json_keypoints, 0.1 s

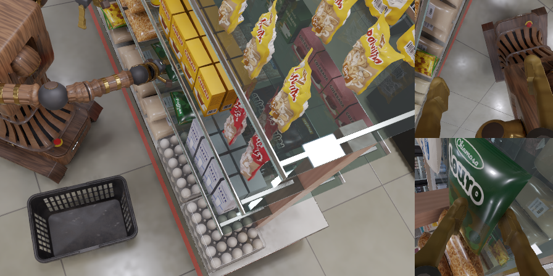R 592 246 667, 26 78 -57, -41 -45 -79, 43. L 289 207 839, 0 0 -100, 0 -100 0, 100. Camera 859 -657 2030, 0 44 -90, 92 35 17
{"right": {"points": [561.1, 152.7, 735.4, 605.0, 260.1, 691.5, 579.4, 231.8, 641.6]}, "left": {"points": [289.2, 207.3, 959.1, 288.8, 147.4, 839.0, 289.0, 267.4, 839.1]}}

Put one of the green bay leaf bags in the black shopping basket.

{"right": {"points": [561.7, 154.0, 733.0, 605.5, 261.7, 689.6, 579.8, 233.2, 639.2]}, "left": {"points": [289.6, 207.7, 959.1, 289.3, 147.7, 839.1, 289.4, 267.7, 839.1]}}
